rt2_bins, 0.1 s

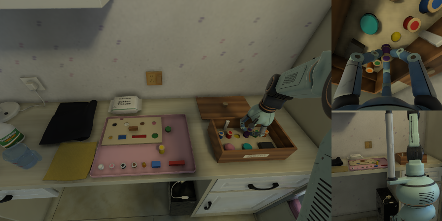R 457 -195 63, 6 0 -100, 98 18 6, 21, tips 0 -19 146, 15 8 146, -16 9 146. Base. Head -3 46. Camera 57 206 617, 70 -3 -72, -5 -100 0

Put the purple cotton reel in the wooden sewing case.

0 128 128 125 128 128 128 245 128 128 128 128 128 128 128 128 128 128 128 128 128 128
